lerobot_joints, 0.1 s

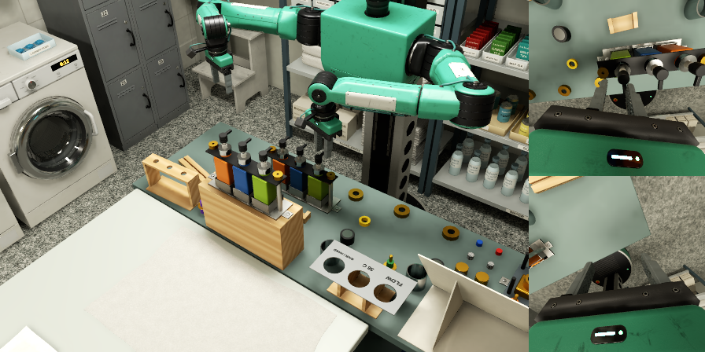R joints 97 73 -77 123 -78 105 69, 447 -359 231, 1 1 -100, -30 -95 -1, 80. L joints 107 35 -96 109 -76 89 56, 528 114 206, 0 0 -100, -30 -96 0, 32. Torso joints 620. Base. Camera 1535 810 1162, -56 -52 -65, -64 77 -7
{"right_j1.pos": 96.9, "right_j2.pos": 72.8, "right_j3.pos": -77.0, "right_j4.pos": 122.8, "right_j5.pos": -77.7, "right_j6.pos": 104.6, "right_j7.pos": 69.5, "right_grip.pos": 73, "left_j1.pos": 107.2, "left_j2.pos": 35.2, "left_j3.pos": -96.2, "left_j4.pos": 108.9, "left_j5.pos": -76.0, "left_j6.pos": 88.8, "left_j7.pos": 55.6, "left_grip.pos": 29, "t1.pos": 619.9, "forward.pos": 0.0, "left.pos": 0.0, "turn_left.pos": 0.0}

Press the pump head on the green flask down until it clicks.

{"right_j1.pos": 96.9, "right_j2.pos": 72.7, "right_j3.pos": -77.0, "right_j4.pos": 122.8, "right_j5.pos": -77.7, "right_j6.pos": 104.7, "right_j7.pos": 69.7, "right_grip.pos": 73, "left_j1.pos": 109.5, "left_j2.pos": 42.5, "left_j3.pos": -95.3, "left_j4.pos": 112.9, "left_j5.pos": -74.1, "left_j6.pos": 91.5, "left_j7.pos": 52.7, "left_grip.pos": 29, "t1.pos": 619.8, "forward.pos": -0.2, "left.pos": 0.0, "turn_left.pos": 0.0}
